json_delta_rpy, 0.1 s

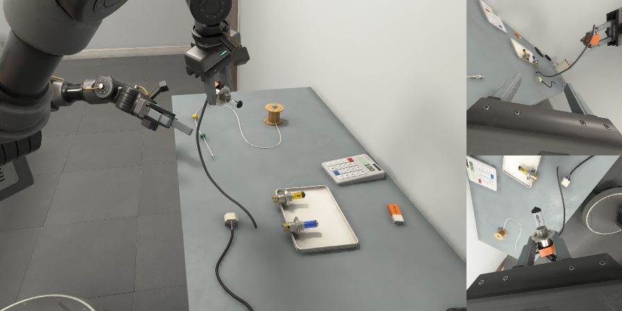R 430 -440 300, 28 10 -96, -96 10 -27, 33. L 497 -247 130, -11 -99 -6, -78 5 63, 85. Camera -148 -883 616, 69 48 -54, 58 -82 1

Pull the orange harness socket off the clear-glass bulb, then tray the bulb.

{"right": {"position": {"x": 12.1, "y": 11.2, "z": -4.4}, "rotation": {"roll": 1.7, "pitch": -0.5, "yaw": -3.5}, "grip": 0.25}, "left": {"position": {"x": 0.1, "y": 0.7, "z": -2.0}, "rotation": {"roll": -0.4, "pitch": 1.9, "yaw": 1.4}}}
